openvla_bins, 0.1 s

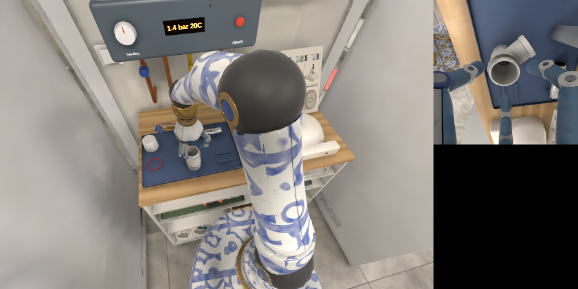R -92 9 727, -3 56 83, 39 -76 53, 66, tips 0 -41 147, 36 21 146, -35 21 146. Base. Camera 713, 0 -61 -80

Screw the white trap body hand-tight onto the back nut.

128 132 133 125 130 127 118 128 128 128 128 128 128 128 128 128 128 128 128
